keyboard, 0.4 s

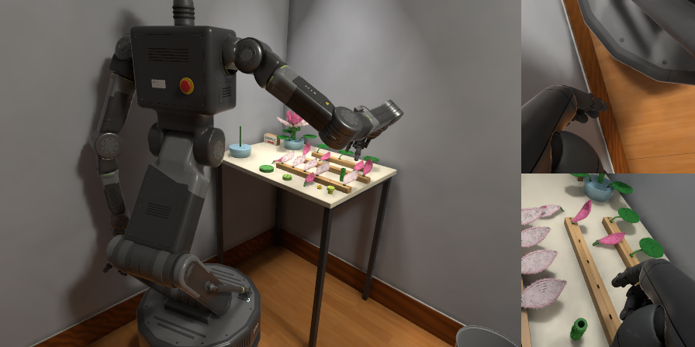R 373 372 1196, -31 95 -1, -4 0 100, 72, tips 15 -12 123, 15 105 124, 6 44 75, -10 40 67, -21 39 60. L -554 841 1033, -34 73 -59, -25 -67 -70, 96, tips 15 12 123, 21 -106 124, 4 -106 125, -13 -107 122, -28 -104 102. Base. Camera 1256, 1 36 93, 100 -3 0

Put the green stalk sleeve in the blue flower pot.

R> d1 f1 s1 L> s1 B 8 14 0.9
